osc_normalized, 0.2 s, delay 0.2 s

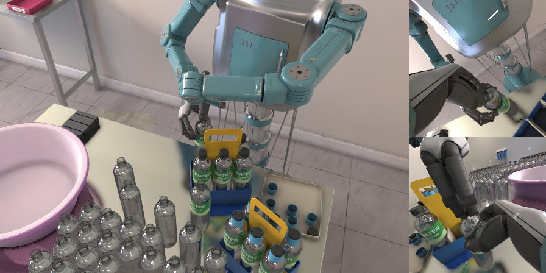R 365 -66 151, 14 81 -58, 99 -17 0, 51, tips 16 13 125, 21 79 125, 3 79 125. L 365 -64 219, 0 -1 -100, 93 37 0, 17, tips 24 -31 123, 21 -65 125, 4 -62 125. Base. Camera 1123 385 1003, -61 -36 -71, -52 85 2

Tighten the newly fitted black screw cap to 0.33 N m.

[0.000, 0.000, 0.000, 0.000, 0.000, 0.000, -0.12, 0.002, -0.029, 0.000, 0.001, 0.022, 0.001, 0.001, 0.010, 0.000, 0.000, 0.000, 0.000, -0.001, 0.000, 0.016, 0.52, 0.002, 0.013, 0.000, 0.000, -0.012, 0.001, 0.000, -0.014, 0.000, 0.000, 0.000, 0.000]
